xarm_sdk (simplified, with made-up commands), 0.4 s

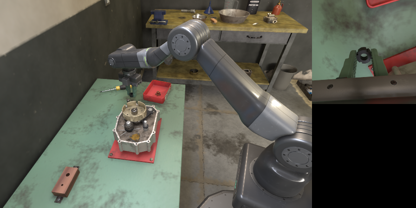R 746 -184 89, 0 0 -100, -100 8 0, 26. Camera 278 477 676, 34 -69 -64, -90 -43 -1
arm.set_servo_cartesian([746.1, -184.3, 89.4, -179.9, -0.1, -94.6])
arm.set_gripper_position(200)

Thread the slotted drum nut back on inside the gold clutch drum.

arm.set_servo_cartesian([727.7, -158.7, 133.1, -180.0, -0.1, -77.1])
arm.set_gripper_position(0)
